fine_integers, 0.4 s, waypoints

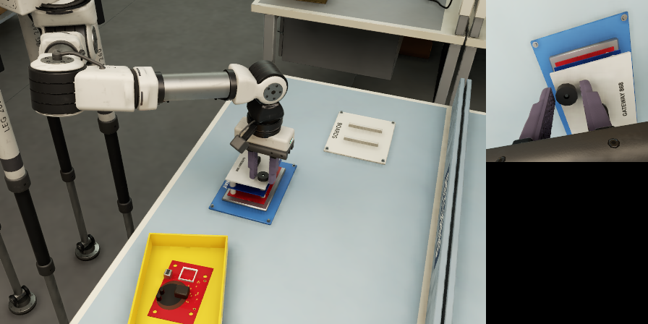R 736 49 82, 0 0 -100, -97 -22 0, 31. Base. Camera 1214 -689 837, -45 63 -63, 81 59 1
73587,4885,8177,-24564,19548,16,3121,0,0,0

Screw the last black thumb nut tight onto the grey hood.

73609,4922,8691,-24476,19648,23,3449,0,-6,-2
